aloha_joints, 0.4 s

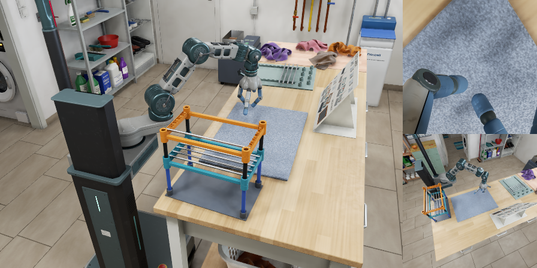R joints 47 -2 36 74 0 69 40, 503 -450 952, 0 0 -100, 8 -100 0, 14, tips 0 -17 157, 124 0 138, 0 16 157, -124 0 138. Torso joints 581. Base. Camera -1051 -823 1812, 77 32 -55, 36 -93 -4
[0.819, -0.038, 0.636, 1.298, 0.008, 1.208, 0.705, 0.09, 0.000, -0.017, 0.157, 0.124, 0.000, 0.138, 0.000, 0.016, 0.157, -0.124, 0.000, 0.138, 0.581, 0.000, 0.000, 0.000]

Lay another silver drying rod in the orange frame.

[0.818, -0.038, 0.637, 1.293, 0.009, 1.212, 0.705, 0.09, 0.000, -0.016, 0.158, 0.124, 0.000, 0.138, 0.000, 0.017, 0.157, -0.124, 0.000, 0.139, 0.581, 0.031, 0.000, -0.002]
